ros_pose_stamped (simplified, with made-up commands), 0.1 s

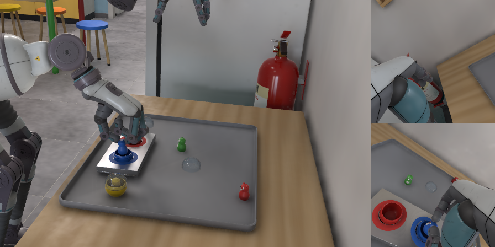R 551 -447 824, -1 0 -100, 98 -17 -1, 2, tips 24 41 134, 27 72 136, 9 55 82. L 661 -34 1048, 0 0 -100, -100 0 0, 119, tips 21 14 152, 30 -130 154, 6 -130 154. Camera 719 -1364 1324, -2 90 -43, 100 4 5
right_pose: {position: {x: 0.5509, y: -0.4474, z: 0.8238}, orientation: {x: -0.766, y: -0.643, z: 0.002, w: 0.002}}
right_gripper: {position: 0.0025}
right_thumb: {thumb_x: 0.0241, thumb_y: 0.0405, thumb_z: 0.1336}
right_index: {index_x: 0.0269, index_y: 0.0717, index_z: 0.1356}
right_middle: {middle_x: 0.0088, middle_y: 0.0551, middle_z: 0.0816}
left_pose: {position: {x: 0.6612, y: -0.0337, z: 1.0478}, orientation: {x: 0.707, y: -0.707, z: 0.000, w: 0.000}}
left_gripper: {position: 0.1190}
left_thumb: {thumb_x: 0.0214, thumb_y: 0.0135, thumb_z: 0.1519}
left_index: {index_x: 0.0299, index_y: -0.1296, index_z: 0.1536}
left_middle: {middle_x: 0.0058, middle_y: -0.1301, middle_z: 0.1545}

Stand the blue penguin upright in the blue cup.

right_pose: {position: {x: 0.5511, y: -0.4473, z: 0.8102}, orientation: {x: -0.766, y: -0.643, z: 0.001, w: 0.002}}
right_gripper: {position: 0.0005}
right_thumb: {thumb_x: 0.0244, thumb_y: 0.0442, thumb_z: 0.1319}
right_index: {index_x: 0.0271, index_y: 0.0683, index_z: 0.1338}
right_middle: {middle_x: 0.0088, middle_y: 0.0550, middle_z: 0.0812}
left_pose: {position: {x: 0.6612, y: -0.0336, z: 1.0479}, orientation: {x: 0.707, y: -0.707, z: 0.000, w: 0.000}}
